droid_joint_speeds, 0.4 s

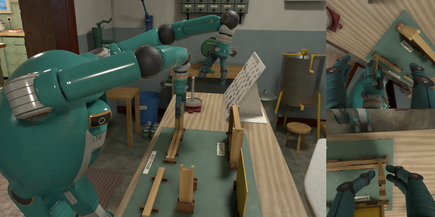R joints 128 5 -86 64 112 -79 -7, 399 219 105, -1 5 -100, 0 100 5, 23, tips 0 -21 145, 12 20 147, -12 20 147. L joints 117 68 -78 69 -62 109 -22, 521 276 240, -22 -14 -96, 58 -81 -1, 126, tips 0 75 145, 12 -74 147, -12 -74 147. Torso joints 440. Base. Camera 537 -867 534, -17 92 -35, 98 19 0

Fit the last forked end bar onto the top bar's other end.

[0.16, 0.05, 0.10, -0.09, 0.14, -0.17, -0.07, 0.80, 0.000, -0.006, 0.000, 0.000, 0.005, 0.000, 0.000, 0.005, 0.000, -0.02, -0.01, -0.01, -0.01, 0.00, -0.01, -0.01, 0.00, 0.000, 0.000, 0.000, 0.000, 0.000, 0.000, 0.000, 0.000, 0.000, 0.003, 0.000, 0.000, 0.000]
